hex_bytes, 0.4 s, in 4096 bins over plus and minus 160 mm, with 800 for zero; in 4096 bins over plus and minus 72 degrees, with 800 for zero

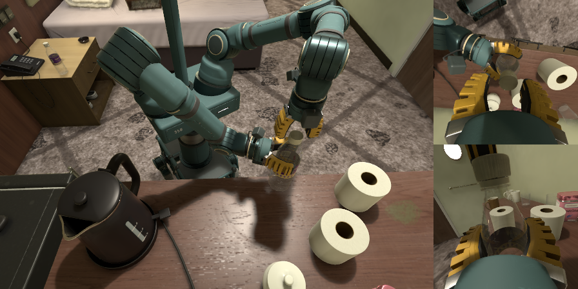R 198 535 374, 95 0 -32, -32 0 -95, 57. L 183 431 379, 0 100 -1, 100 0 0, 51. Camera 1622, -2 78 62, 100 2 0

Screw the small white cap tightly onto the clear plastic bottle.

800801800800800800165A4C73E61E7916B68016EA
